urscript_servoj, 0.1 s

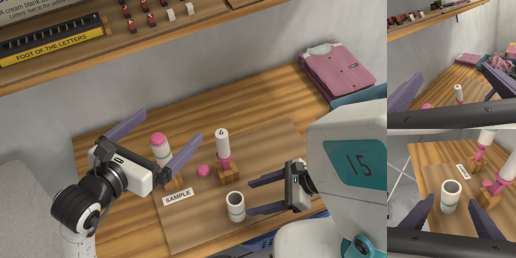R joints 27 -5 -43 118 41 -88 166, 348 183 113, 12 80 -59, 99 -15 0, 76. L joints 18 76 63 120 -65 92 9, 325 348 478, 82 -49 -29, -53 -85 -4, 128. Torso joints 310. Camera -182 209 1095, 62 11 -77, 0 -99 -14
servoj([0.4767, -0.0930, -0.7538, 2.0622, 0.7120, -1.5317, 2.8971]) # right
rq_move(103) # right
servoj([0.3079, 1.3310, 1.0933, 2.0900, -1.1286, 1.6023, 0.1500]) # left
rq_move(0) # left
set_torso([0.310])

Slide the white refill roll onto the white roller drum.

servoj([0.4533, -0.1035, -0.7548, 2.0631, 0.6950, -1.5376, 2.8807]) # right
servoj([0.3078, 1.3281, 1.0939, 2.0928, -1.1302, 1.6031, 0.1504]) # left
